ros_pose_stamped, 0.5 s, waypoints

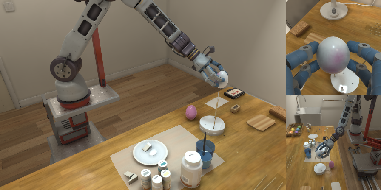R 756 562 1017, 71 39 -59, 47 -88 -1, 42, tips 19 -29 146, 18 29 146, -18 30 146, -18 -31 146. Base. Camera 1319 -180 1460, -74 43 -51, 53 85 -5
pose: {position: {x: 0.7556, y: 0.5617, z: 1.0165}, orientation: {x: -0.866, y: -0.216, z: -0.436, w: 0.115}}
gripper: {position: 0.0421}
thumb: {thumb_x: 0.0189, thumb_y: -0.0293, thumb_z: 0.1460}
index: {index_x: 0.0184, index_y: 0.0288, index_z: 0.1460}
middle: {middle_x: -0.0184, middle_y: 0.0299, middle_z: 0.1462}
ring: {ring_x: -0.0184, ring_y: -0.0308, ring_z: 0.1462}
base: {forward: 0.0000, left: 0.0000, turn_left: 0.000}

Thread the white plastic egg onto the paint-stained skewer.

pose: {position: {x: 0.7535, y: 0.5594, z: 1.0074}, orientation: {x: -0.867, y: -0.216, z: -0.435, w: 0.115}}
gripper: {position: 0.0276}
thumb: {thumb_x: 0.0184, thumb_y: -0.0129, thumb_z: 0.1407}
index: {index_x: 0.0194, index_y: 0.0048, index_z: 0.1390}
middle: {middle_x: -0.0174, middle_y: 0.0049, middle_z: 0.1382}
ring: {ring_x: -0.0174, ring_y: -0.0048, ring_z: 0.1382}
base: {forward: -0.0001, left: 0.0000, turn_left: 0.000}
